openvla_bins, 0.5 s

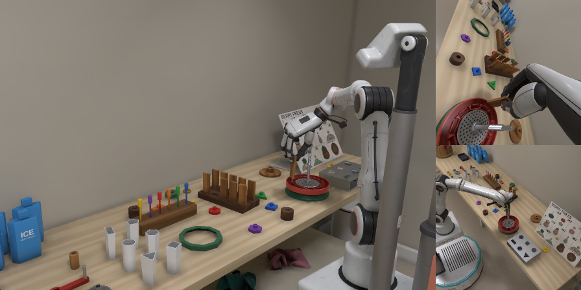R 310 49 1808, -13 85 50, -97 0 -23, 3, tips 22 52 176, 34 77 177, 9 77 178, -14 60 80, -31 59 72. Base. Camera 734, 2 -96 -29

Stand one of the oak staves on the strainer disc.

133 137 132 127 131 129 0 128 128 128 128 128 128 128 128 128 128 128 128 128 128 128 128 128 128
